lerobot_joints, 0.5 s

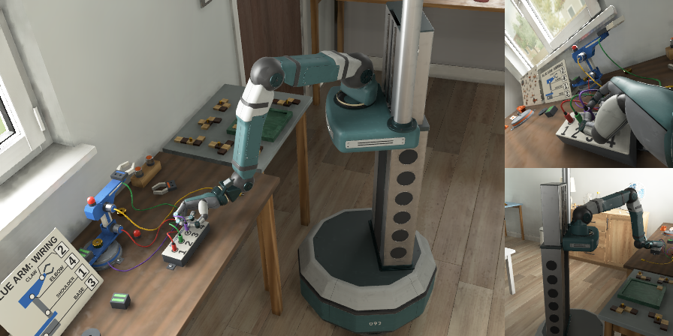R joints -32 66 99 -62 77, 618 391 783, 32 89 -32, 94 -33 5, 1, tips 17 35 107, 18 57 108, 7 45 62. Torso joints 579. Base. Camera 294 1569 1896, 7 -79 -61, -100 -1 -9
{"j1.pos": -31.9, "j2.pos": 66.4, "j3.pos": 99.1, "j4.pos": -62.4, "j5.pos": 76.6, "grip.pos": 1, "thumb_x.pos": 17.0, "thumb_y.pos": 34.8, "thumb_z.pos": 106.8, "index_x.pos": 18.3, "index_y.pos": 57.1, "index_z.pos": 108.4, "middle_x.pos": 6.7, "middle_y.pos": 45.4, "middle_z.pos": 61.8, "t1.pos": 578.7, "forward.pos": 0.0, "left.pos": 0.0, "turn_left.pos": 0.0}

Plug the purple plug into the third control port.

{"j1.pos": -32.0, "j2.pos": 68.5, "j3.pos": 97.5, "j4.pos": -62.9, "j5.pos": 76.1, "grip.pos": 0, "thumb_x.pos": 18.7, "thumb_y.pos": 45.9, "thumb_z.pos": 101.2, "index_x.pos": 20.2, "index_y.pos": 47.1, "index_z.pos": 102.9, "middle_x.pos": 6.7, "middle_y.pos": 45.4, "middle_z.pos": 62.8, "t1.pos": 578.6, "forward.pos": 0.0, "left.pos": 0.0, "turn_left.pos": 0.0}
